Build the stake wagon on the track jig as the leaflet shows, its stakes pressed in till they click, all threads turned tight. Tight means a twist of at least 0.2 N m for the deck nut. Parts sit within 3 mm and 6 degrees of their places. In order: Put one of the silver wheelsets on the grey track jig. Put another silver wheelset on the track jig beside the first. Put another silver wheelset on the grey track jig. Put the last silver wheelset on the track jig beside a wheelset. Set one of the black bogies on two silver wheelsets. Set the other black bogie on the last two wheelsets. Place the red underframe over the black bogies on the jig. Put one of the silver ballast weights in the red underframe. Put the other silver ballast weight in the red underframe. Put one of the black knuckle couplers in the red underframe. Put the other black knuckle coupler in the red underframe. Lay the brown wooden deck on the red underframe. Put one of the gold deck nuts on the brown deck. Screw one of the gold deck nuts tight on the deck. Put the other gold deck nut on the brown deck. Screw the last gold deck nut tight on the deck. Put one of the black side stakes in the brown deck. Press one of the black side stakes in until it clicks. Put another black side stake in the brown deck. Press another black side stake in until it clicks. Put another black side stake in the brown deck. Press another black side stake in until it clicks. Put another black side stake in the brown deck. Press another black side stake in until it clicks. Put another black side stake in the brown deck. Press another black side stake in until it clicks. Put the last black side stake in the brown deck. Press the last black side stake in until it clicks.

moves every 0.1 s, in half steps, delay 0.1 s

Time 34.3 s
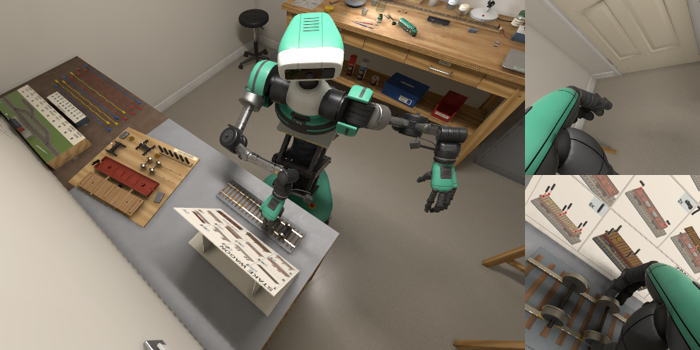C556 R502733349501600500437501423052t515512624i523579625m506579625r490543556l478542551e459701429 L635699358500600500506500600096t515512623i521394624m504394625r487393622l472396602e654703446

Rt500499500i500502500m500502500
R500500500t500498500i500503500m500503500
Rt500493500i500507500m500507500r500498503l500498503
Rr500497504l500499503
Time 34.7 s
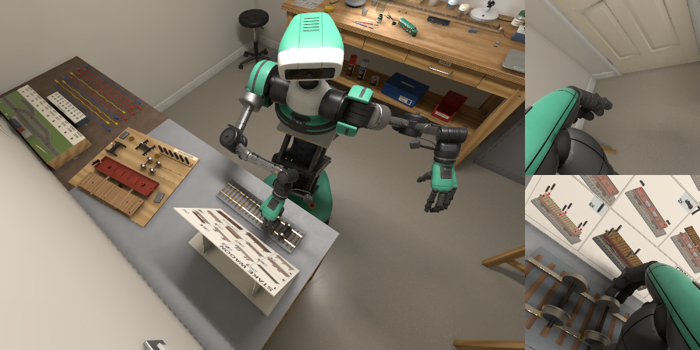C556 R502733349501600500437501423058t515510624i523583625m506583625r490543556l478542551e459701429 L635699358500600500506500600096t515512623i521394624m504394625r487393622l472396602e654703446

Rr500498507l501498506
Rt500499500l500499504
R500490500t500501500r500500504l500500503
R500474500r500500502l500500502
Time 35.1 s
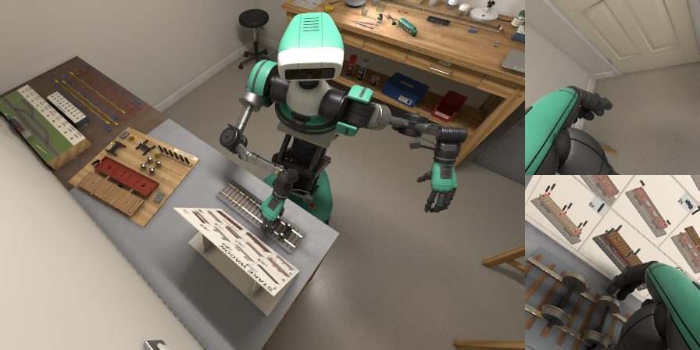C556 R502733349501600500437501422069t515504624i523588625m506588625r490540563l478540556e459701429 L635699358500600500506500600096t515512623i521394624m504394625r487393622l472396602e654703446

R484462509r500500502
R457460523e457482516
R424468539500498500500l501500501e422472538
R397484553500496500500e403480562
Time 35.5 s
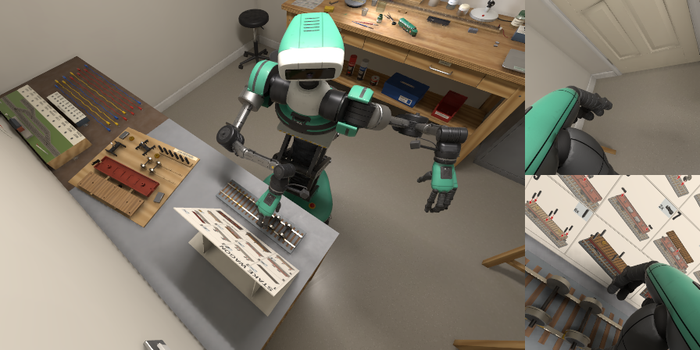C556 R497726351500600500437500422068t515505624i523588625m506588625r490540565l478540558e456699430 L635699358500600500506500600096t515512623i521394624m504394625r487393622l472396602e654703446

R384494561500494500500l500499501e402494580
R380502563e411502592
R381500561500496500500
R381498561502496501500
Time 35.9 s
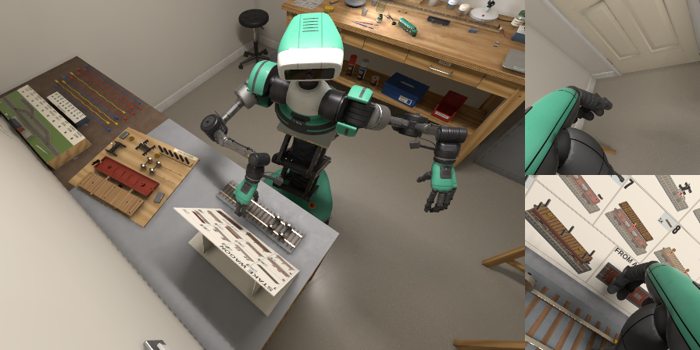C556 R475725363501600499439500420068t515505624i523588625m506588625r490540566l478539560e437697445 L635698358500600500506500600096t515512623i521394624m504394625r487393622l472396602e654703445

R383500562502494501500
R381500561
R380500563501496498500
R380500563501496498500
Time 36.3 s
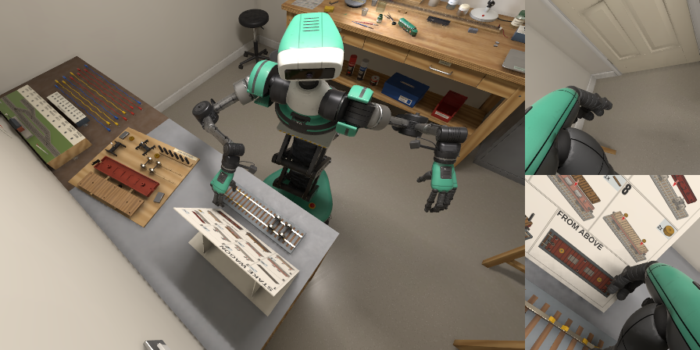C556 R454725373500600499442500419068t515505624i523588625m506588625r490540566l478539560e425696466 L635699358500600500506500600096t515512623i521394624m504394625r487393622l472396602e654703446

R383498562500496500500
R383500562500496500500
R383500562500496500500
R381500561500494500500
